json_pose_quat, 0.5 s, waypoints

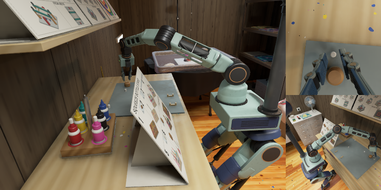R 598 -438 912, 12 -35 -93, -94 -34 0, 30. Base. Camera 429 877 1342, 4 -92 -40, -100 -2 -7
{"arm": {"position": [0.598, -0.438, 0.912], "rotation": [0.112, 0.803, -0.565, 0.155], "gripper": 0.030}, "base": [0.000, 0.000, 0.000]}

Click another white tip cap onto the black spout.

{"arm": {"position": [0.601, -0.442, 0.885], "rotation": [0.111, 0.805, -0.561, 0.156]}}
